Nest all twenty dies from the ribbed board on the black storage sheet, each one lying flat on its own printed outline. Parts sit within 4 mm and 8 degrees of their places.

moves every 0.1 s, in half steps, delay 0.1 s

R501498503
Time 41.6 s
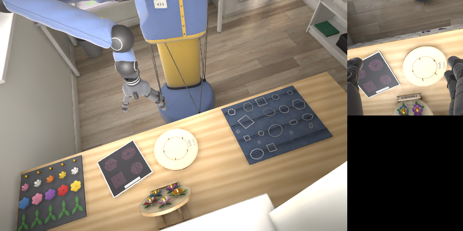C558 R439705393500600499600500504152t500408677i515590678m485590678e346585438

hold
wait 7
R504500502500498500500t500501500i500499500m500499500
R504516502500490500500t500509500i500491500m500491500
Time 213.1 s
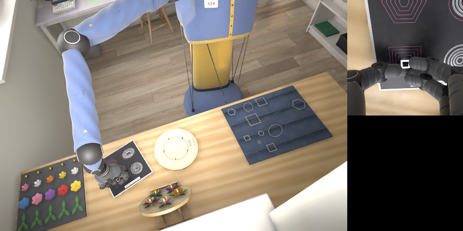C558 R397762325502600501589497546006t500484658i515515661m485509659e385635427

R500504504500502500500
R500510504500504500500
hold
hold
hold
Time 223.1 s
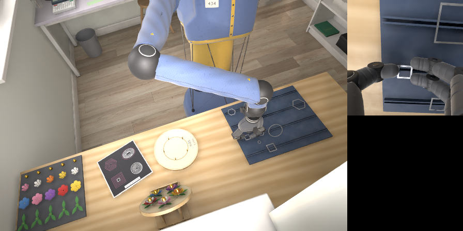C558 R557760375501600501596498528018t500478658i515518659m485520660e457634392

R455474489e457480509
R427478481500498500500e434478515
R405484473500496500500
R397490472500496500500
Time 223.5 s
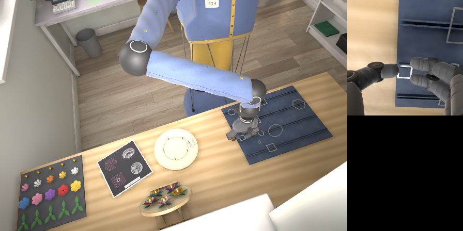C558 R546756371502600500596498529018t500478658i515518659m485520660e444629395

R395492471502494501500
R395492471502494501500e420488528
R397492472499494502500
R395492471499494502500
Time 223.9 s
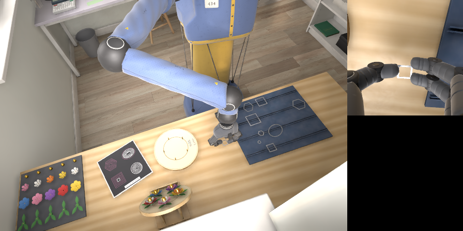C558 R523755365502600501594498533018t500478658i515518659m485520660e426627402

R395492471
R395494471500496500500e430492535
R393496470499494502500
R397494472499494502500
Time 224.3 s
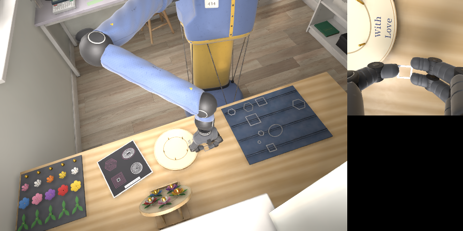C558 R500754358502600501593498537018t500478658i515518659m485520660e410625409

R397496472499494502500
R397496472500494500500e443500536
R395498471500494500500e451500533
R395498471499496502500e456500531
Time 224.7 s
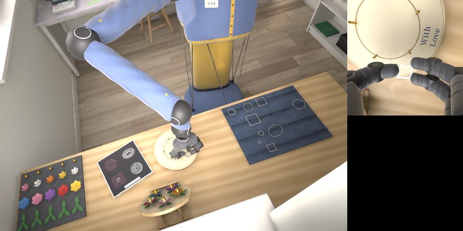C558 R477754352502600501591498541018t500478658i515518659m485520660e398625418

R397498472499496502500e458504530
R395496471499494502500e461506529
R393496470499494502500e464506528
R397496470499494502500e472502523
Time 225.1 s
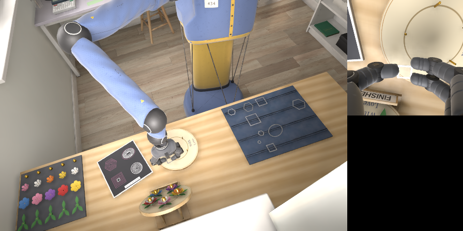C558 R454754346502600501589498545018t500478658i515518659m485520660e389625424

R395498471499496502500e476504520
R395502471499496502500e479506517
R395502471499494502500e483506514
R397504472499494502500e487510510
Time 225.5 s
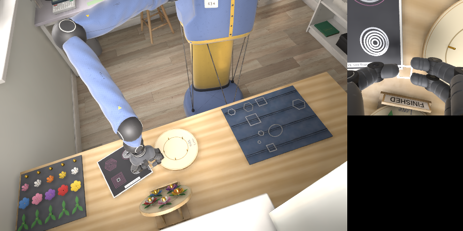C558 R431754339501600501588498548018t500478658i515518659m485520660e384625429

R397504470499494502500e485528509
R398506473499494502500e486538507
R402510474500494500500e492532503
R413512475e502522495
